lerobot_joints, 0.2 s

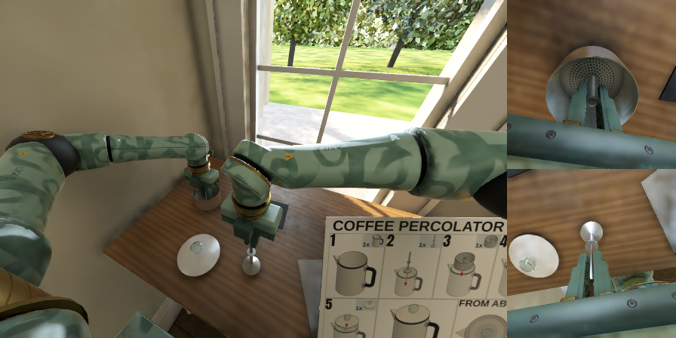R joints 112 -10 -101 94 -104 91 -106, 338 123 145, 0 0 -100, 0 -100 0, 7. L joints 95 62 -104 96 113 -88 60, 483 374 43, 0 -1 -100, 0 -100 1, 13. Torso joints 320. Base. Camera 153 36 517, 72 32 -62, 40 -91 0
{"right_j1.pos": 111.5, "right_j2.pos": -9.8, "right_j3.pos": -100.8, "right_j4.pos": 94.1, "right_j5.pos": -103.7, "right_j6.pos": 90.5, "right_j7.pos": -105.7, "right_grip.pos": 6, "left_j1.pos": 95.2, "left_j2.pos": 62.3, "left_j3.pos": -104.2, "left_j4.pos": 95.7, "left_j5.pos": 113.2, "left_j6.pos": -87.7, "left_j7.pos": 59.5, "left_grip.pos": 12, "t1.pos": 319.6, "forward.pos": 0.0, "left.pos": 0.0, "turn_left.pos": 0.0}

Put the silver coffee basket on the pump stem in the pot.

{"right_j1.pos": 115.2, "right_j2.pos": -7.5, "right_j3.pos": -96.8, "right_j4.pos": 95.3, "right_j5.pos": -101.9, "right_j6.pos": 95.0, "right_j7.pos": -108.4, "right_grip.pos": 0, "left_j1.pos": 101.9, "left_j2.pos": 63.2, "left_j3.pos": -105.8, "left_j4.pos": 97.8, "left_j5.pos": 118.4, "left_j6.pos": -92.9, "left_j7.pos": 62.1, "left_grip.pos": 0, "t1.pos": 319.6, "forward.pos": 0.2, "left.pos": 0.3, "turn_left.pos": 0.0}
